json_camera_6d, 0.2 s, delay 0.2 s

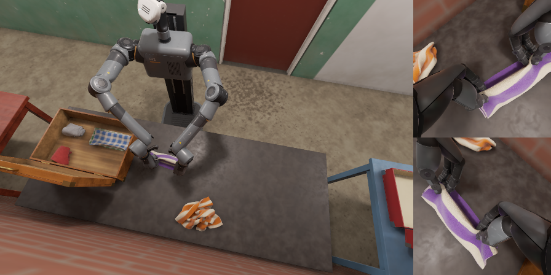R -316 140 1225, 13 -10 99, 7 99 10, 0, tips 17 38 123, 24 54 125, 6 54 124, -12 45 118. L -172 172 1212, -5 -11 99, 34 -94 -9, 4, tips 17 -37 123, 24 -56 125, 6 -58 124, -13 -51 121. Base. Camera 1999, 3 -39 -92
{"right": {"position": [-0.316, 0.140, 1.225], "rotation": [0.989, -0.052, -0.140, 0.065, 0.993, 0.096], "gripper": 0.000, "thumb": [0.017, 0.038, 0.123], "index": [0.024, 0.054, 0.125], "middle": [0.006, 0.054, 0.124], "ring": [-0.012, 0.045, 0.118]}, "left": {"position": [-0.172, 0.172, 1.212], "rotation": [-0.940, -0.329, -0.088, 0.336, -0.938, -0.088], "gripper": 0.004, "thumb": [0.017, -0.037, 0.123], "index": [0.024, -0.056, 0.125], "middle": [0.006, -0.058, 0.124], "ring": [-0.013, -0.051, 0.121]}, "base": [0.000, 0.000, 0.000]}

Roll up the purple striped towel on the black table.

{"right": {"position": [-0.319, 0.148, 1.235], "rotation": [0.986, -0.031, -0.166, 0.076, 0.959, 0.274], "gripper": 0.000, "thumb": [0.023, 0.077, 0.101], "index": [0.022, 0.029, 0.113], "middle": [0.006, 0.043, 0.118], "ring": [-0.012, 0.044, 0.119]}, "left": {"position": [-0.171, 0.182, 1.222], "rotation": [-0.948, -0.296, -0.120, 0.318, -0.908, -0.274], "gripper": 0.000, "thumb": [0.022, -0.075, 0.101], "index": [0.022, -0.031, 0.113], "middle": [0.006, -0.045, 0.118], "ring": [-0.013, -0.050, 0.121]}, "base": [0.000, 0.000, 0.000]}
